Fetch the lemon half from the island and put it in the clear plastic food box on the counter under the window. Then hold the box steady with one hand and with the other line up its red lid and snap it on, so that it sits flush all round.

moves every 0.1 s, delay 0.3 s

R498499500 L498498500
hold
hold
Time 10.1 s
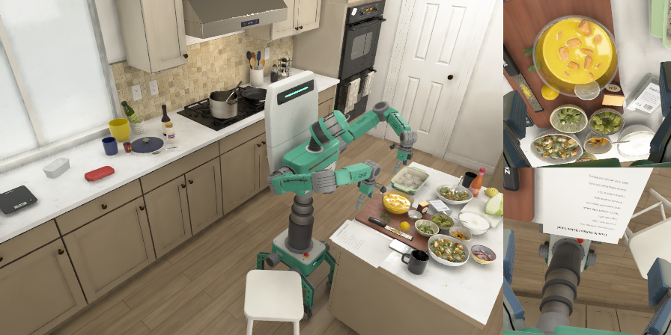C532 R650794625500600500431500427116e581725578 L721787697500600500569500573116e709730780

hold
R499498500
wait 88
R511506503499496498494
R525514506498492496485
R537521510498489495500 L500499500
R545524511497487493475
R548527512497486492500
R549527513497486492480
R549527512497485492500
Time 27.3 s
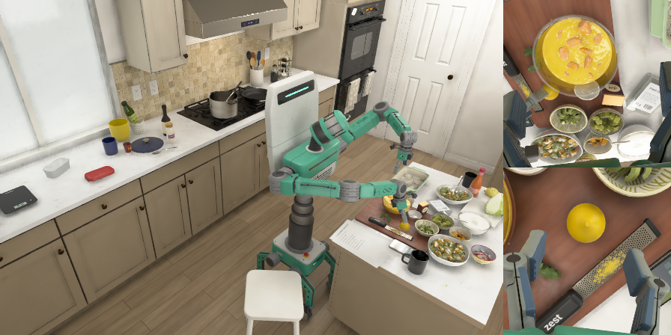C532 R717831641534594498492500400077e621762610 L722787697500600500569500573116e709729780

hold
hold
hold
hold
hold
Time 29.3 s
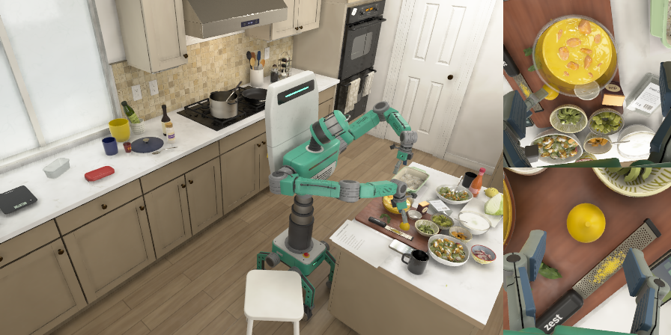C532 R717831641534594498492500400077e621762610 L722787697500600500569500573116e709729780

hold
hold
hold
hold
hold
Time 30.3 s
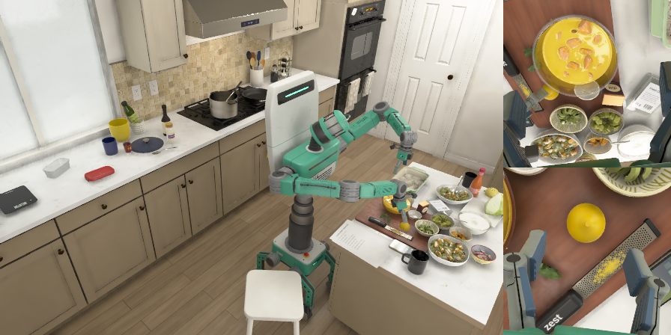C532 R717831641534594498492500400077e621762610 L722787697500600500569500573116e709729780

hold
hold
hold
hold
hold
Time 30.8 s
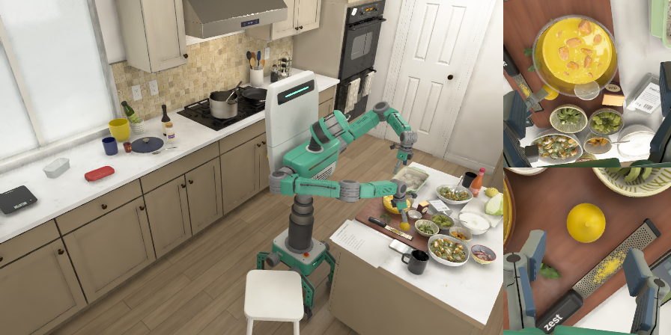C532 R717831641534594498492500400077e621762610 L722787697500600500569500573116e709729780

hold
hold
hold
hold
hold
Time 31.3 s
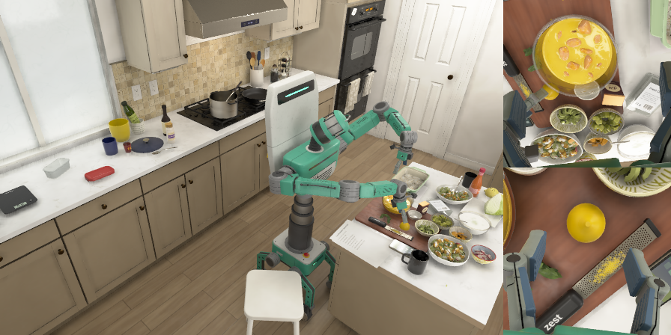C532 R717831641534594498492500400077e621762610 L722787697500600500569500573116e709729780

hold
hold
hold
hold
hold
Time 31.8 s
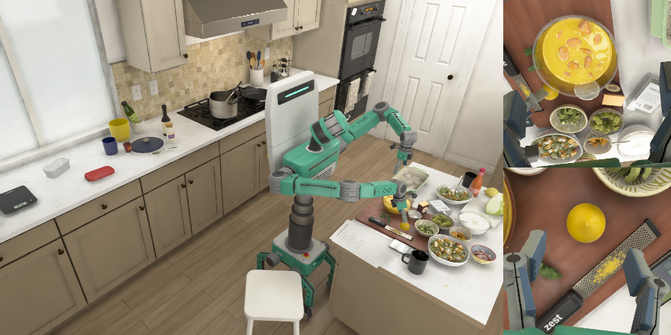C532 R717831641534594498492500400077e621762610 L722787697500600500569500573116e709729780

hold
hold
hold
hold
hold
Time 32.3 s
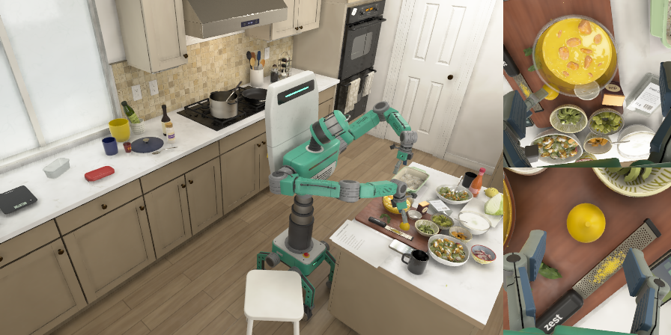C532 R717831641534594498492500400077e621762610 L722787697500600500569500573116e709729780

R504513500
R509527499
R510531500499500500500
R508524499
R507519501e504529517
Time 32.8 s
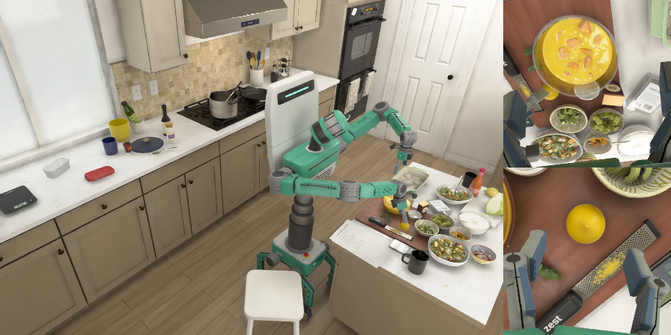C532 R718833641534594498492500400077e622764611 L721787697500600500569500573116e709729780

R505516501500500499476e502542512
R502511499e501535509
R499504497500501500500
hold
hold
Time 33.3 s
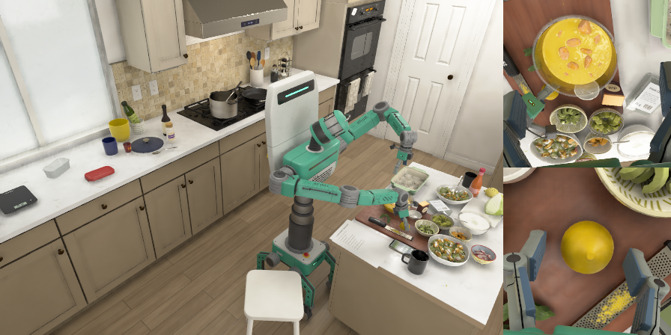C532 R723846642534594497493500400077e624780618 L722787697500600500569500573116e709729780

R498498500500500500497
hold
hold
R497495500500500499490 L498498500500499500500
R497482500 L499495497501494502500
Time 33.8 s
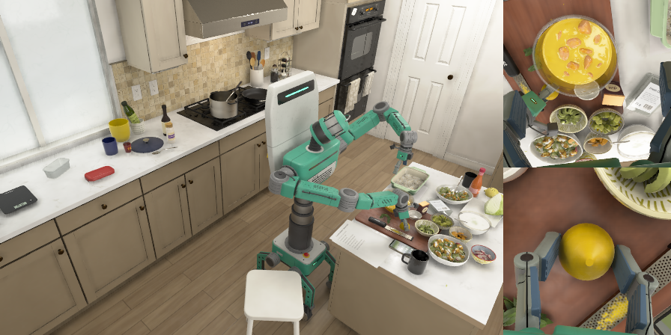C532 R723848641534594497492500400053e624783618 L722787696500600500569500573116e709729780

R498467499500500500504 L499491494501488505500
R498451499 L499488491502482508500
R495442498 L500487490503477510500
R487440493 L500486489503475511500
R478444485500501500500 L500486489503476511500e504498486
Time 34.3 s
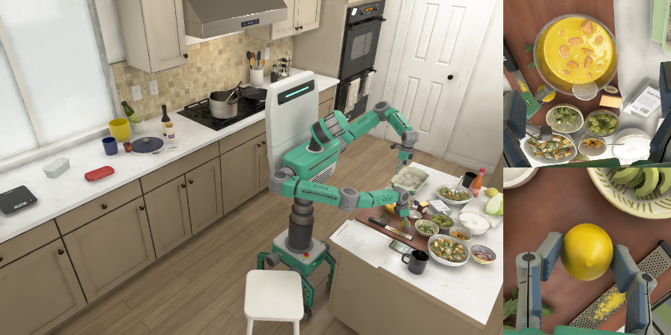C532 R723841641534594497492500400049e624779616 L722785695496600501562502579116e709728778

R468453478500502500497 L499486488502476511500
R460460471500502500500 L499486486502476511500
R454467468500502500500e471484454 L497486485503476511500
R451471466501503501500 L495486483503476511500
R451474465501503501500 L493487480502476511500
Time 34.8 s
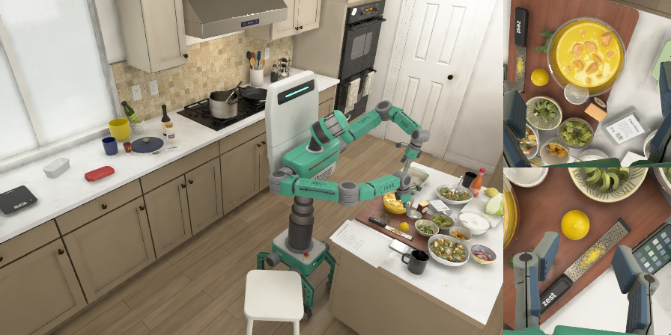C532 R715812635534594496490499400055e618762603 L723779689476597499521506598116e709724770

R452474465500503501500 L491487478500476511496
R451474465500503501500 L488487474495478512500
R451474466500503501500 L485486470490480513492e505508502
R451474466500502501500 L482486465487481513500e506511505
R452474466500502501500 L479486462486481513489e505509505
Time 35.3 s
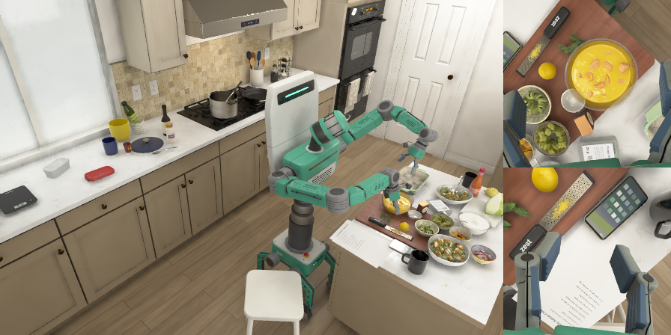C532 R691797617535594495486500401052e598752578 L720772679458590488475501597116e709721764

R452473465500503501500 L477487459486480513500e504507503
R451474465501503501500 L475487458486480513496e504506501
R451474465501503501500 L475487458486481512500e503505499
R452474465500503501500 L475487458486481512500e503504497
R452473465500502501500 L475487457486481512500e504504493
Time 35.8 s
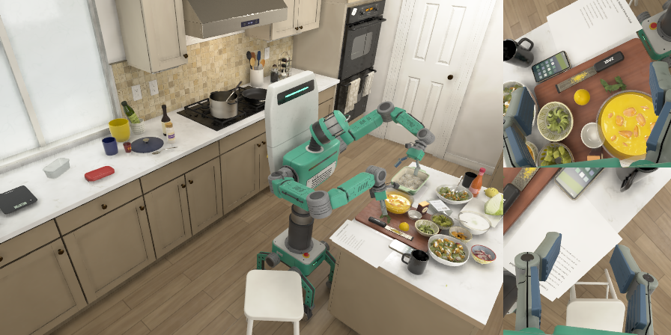C532 R665783599534594493481499402052e573746563 L711766660449572453441510580105e710724766

R451474465500502501500 L475487458486481512500
R451474465500503501500 L475487458486481513500
R453474466500503501500e460502497 L476487459486481512500
R460478471500502501500e468505498 L479489465488483510500
R469484477500502501500 L483491474491487508500
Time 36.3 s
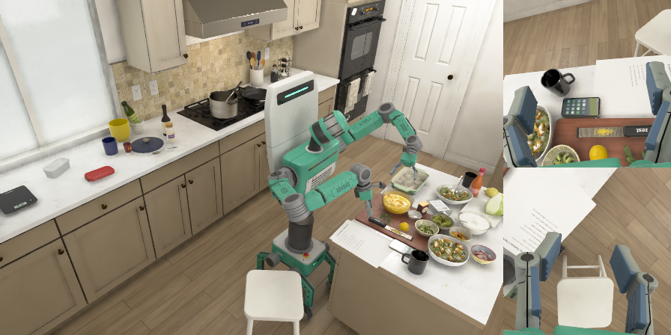C532 R640769581534594492477500403052e546745556 L699760637458546422415508551101e711725763

R483491488 L490495486494493504500
R494495497
L500498502499500500500
hold
hold
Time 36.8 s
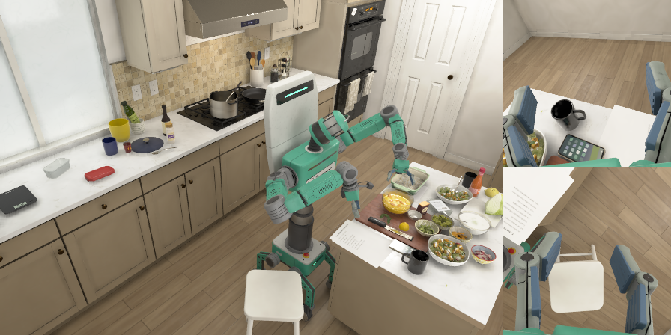C532 R621759567533594491473500404052e530746556 L689755620474525407404500526101e713726754

hold
R500499501 L499498502
R501499502 L498497502
hold
hold
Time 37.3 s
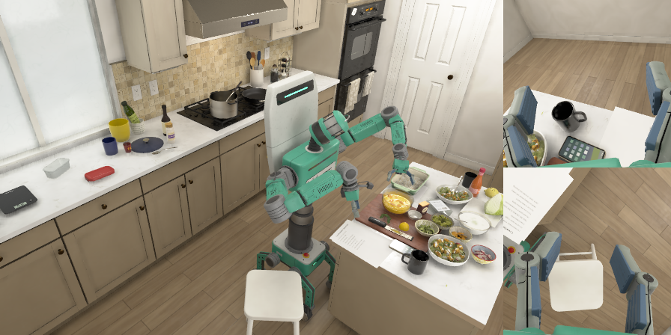C532 R621759567533594490473500404052e530745556 L690755620474524407404500526101e714726754

hold
hold
hold
hold
hold
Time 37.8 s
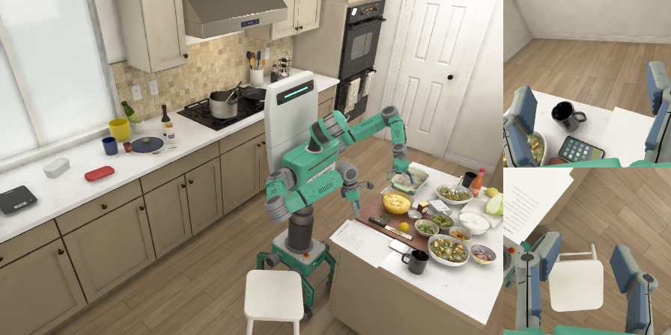C532 R622759567533594490473500404052e530745556 L689755621474524407404500526101e713726754

hold
hold
hold
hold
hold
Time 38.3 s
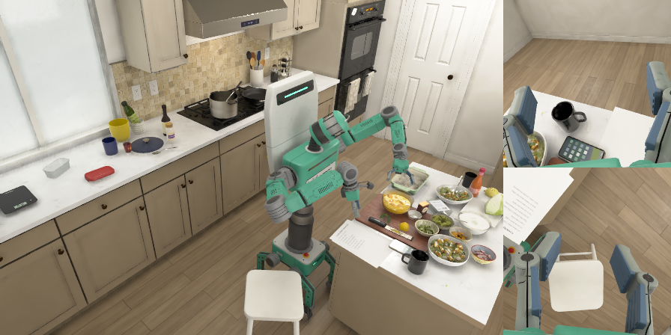C532 R622759567533594490473500404052e530745556 L689755621474524407404500526101e713726754

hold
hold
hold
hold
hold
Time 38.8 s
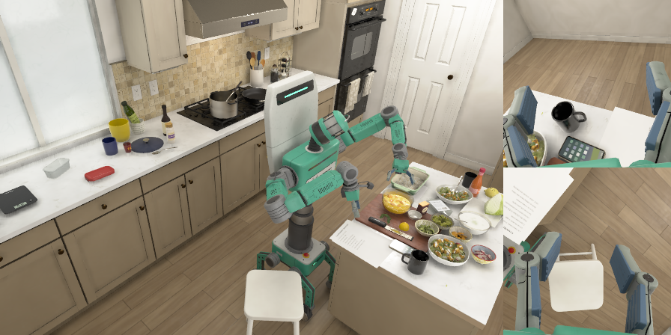C532 R622759567533594490473500404052e530745556 L689755621474524407404500526101e713726754

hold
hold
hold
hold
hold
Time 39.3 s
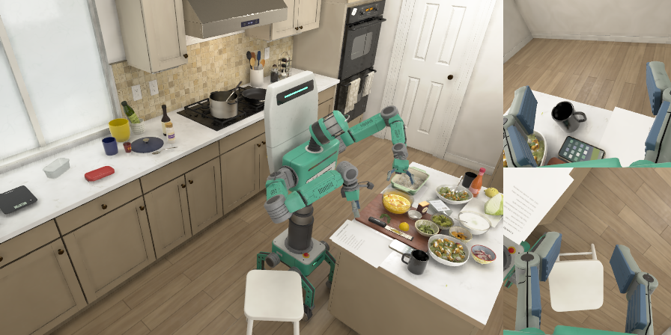C532 R622759567533594490473500404052e530745556 L689755621474524407404500527101e713726754

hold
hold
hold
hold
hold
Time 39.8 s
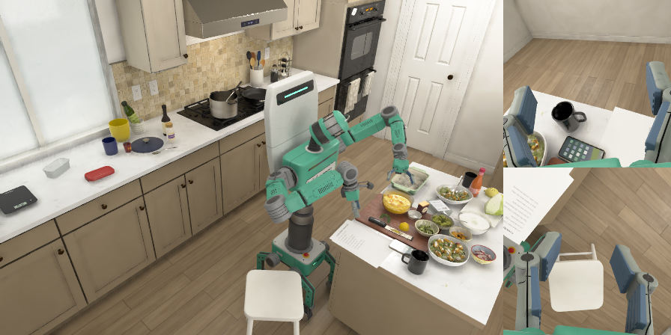C532 R622759567533594490473500404052e530745556 L689755621474524407404500526101e713726754

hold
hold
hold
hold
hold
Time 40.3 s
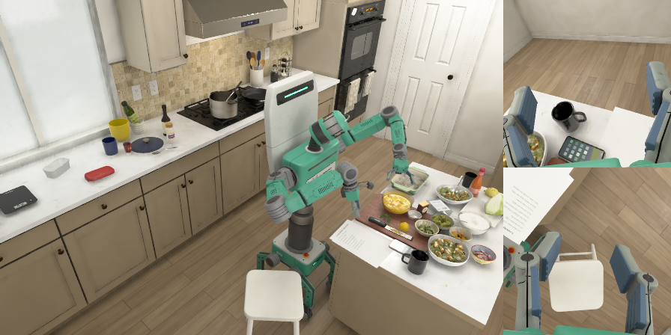C532 R622759567533594490473500404052e530745556 L689755621474524407404500526101e713726754

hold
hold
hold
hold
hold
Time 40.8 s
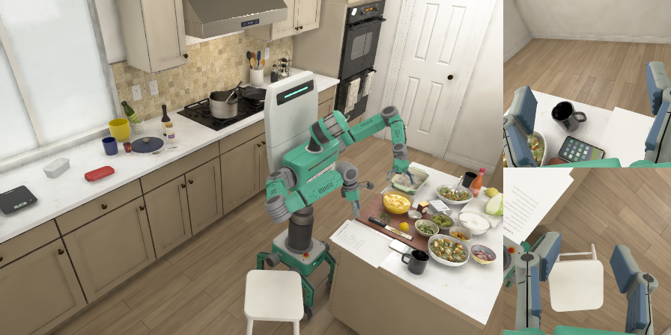C532 R622759567533594490473500404052e530745556 L689755621474524407404500526101e713726754

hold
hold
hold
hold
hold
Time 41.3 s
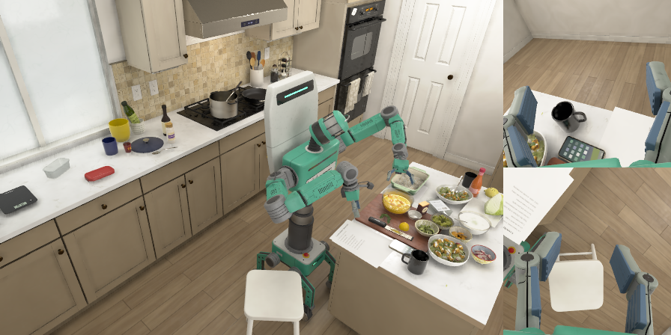C532 R622759567533594490473500404052e530745556 L689755621474524407404500526101e713726754

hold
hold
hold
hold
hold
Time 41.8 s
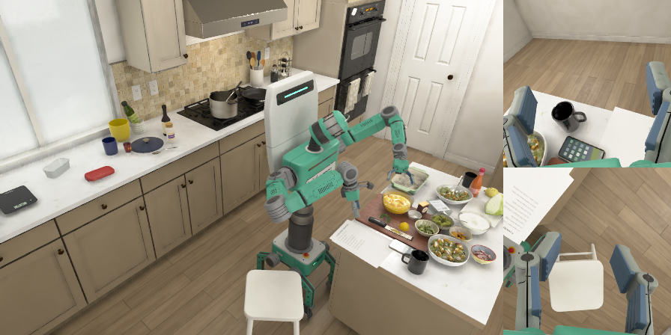C532 R622759567533594490473500404052e530745556 L689755621474524407404500526101e713726754

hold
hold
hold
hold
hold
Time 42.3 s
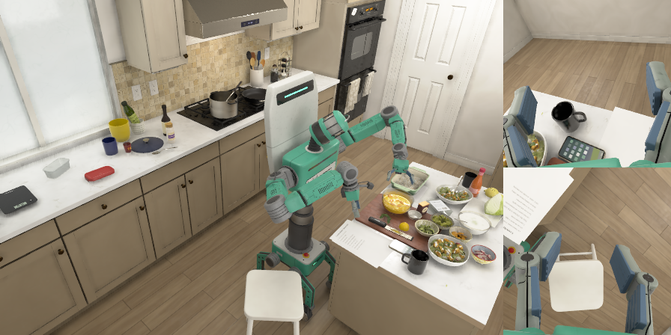C532 R622759567533594490473500404052e530745556 L689755621474524407404500526101e713726754

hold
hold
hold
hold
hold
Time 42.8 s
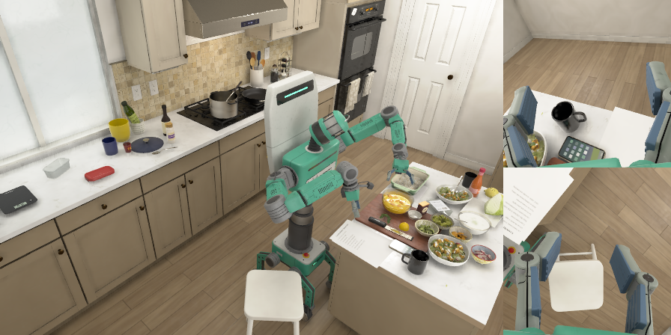C532 R622759567533594490473500404052e530745556 L689755621474524407404500526101e713726754

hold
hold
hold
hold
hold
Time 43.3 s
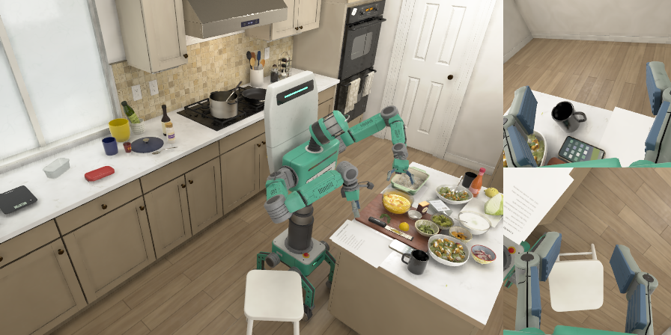C532 R622759567533594490473500404052e530745556 L689755621474524407404500526101e713726754

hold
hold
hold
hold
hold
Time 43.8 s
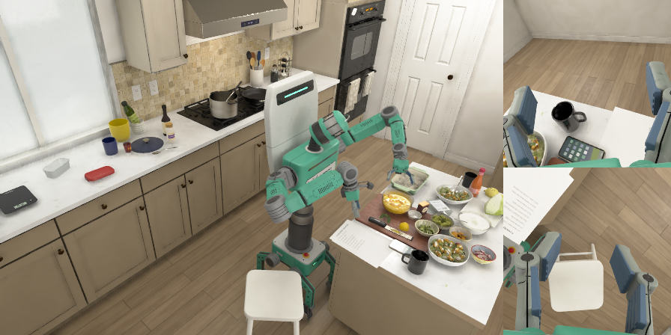C532 R622759567533594490473500404052e530745556 L689755621474524407404500527101e713726754

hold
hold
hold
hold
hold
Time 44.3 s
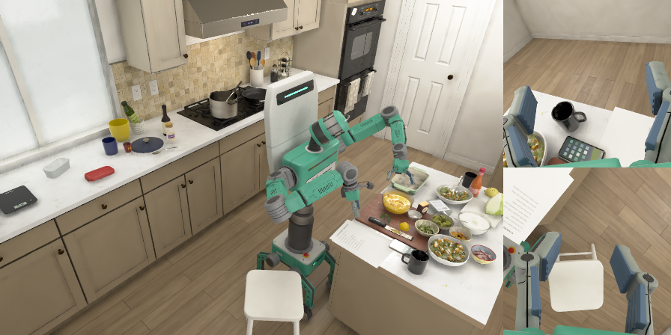C532 R622759567533594490473500404052e530745556 L689755621474524407404500526101e713726754

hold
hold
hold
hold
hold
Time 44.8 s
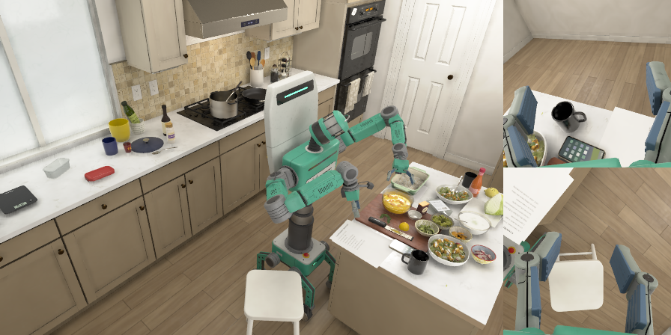C532 R622759567533594490473500404052e530745556 L689755621474524407404500526101e713726754

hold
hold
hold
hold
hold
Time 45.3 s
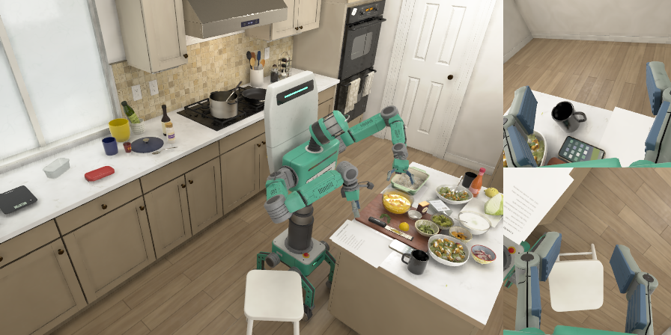C532 R622759567533594490473500404052e530745556 L689755621474524407404500526101e713726754

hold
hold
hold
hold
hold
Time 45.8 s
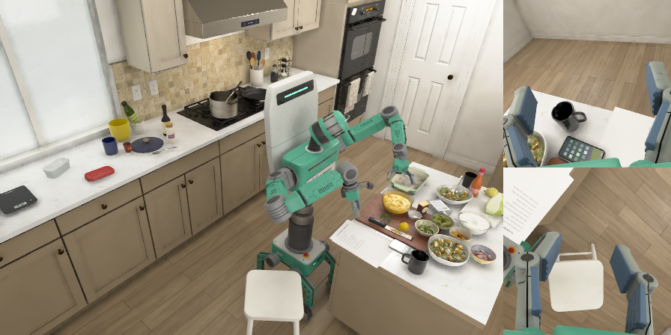C532 R622759567533594490473500404052e530745556 L689755621474524407404500527101e713726754

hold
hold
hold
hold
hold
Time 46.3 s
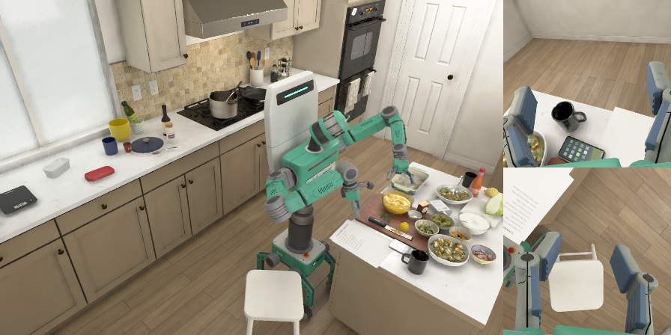C532 R622759567533594490473500404052e530745556 L689755621474524407404500526101e713726754

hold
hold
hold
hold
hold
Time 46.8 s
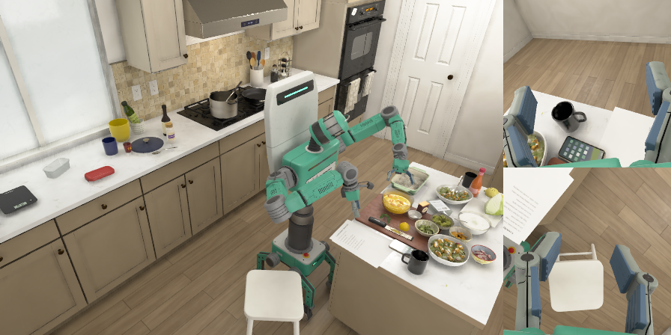C532 R622759567533594490473500404052e530745556 L689755621474524407404500526101e713726754

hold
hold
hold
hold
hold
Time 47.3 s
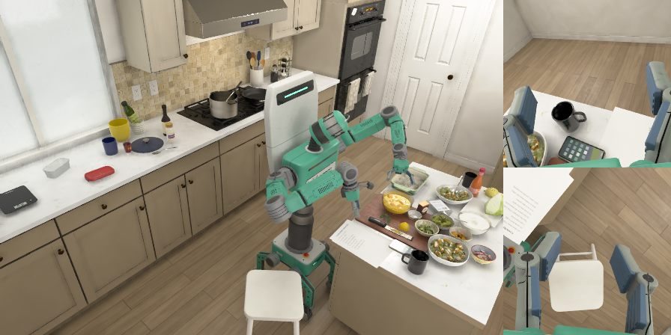C532 R622759567533594490473500404052e530745556 L689755621474524407404500527101e713726754

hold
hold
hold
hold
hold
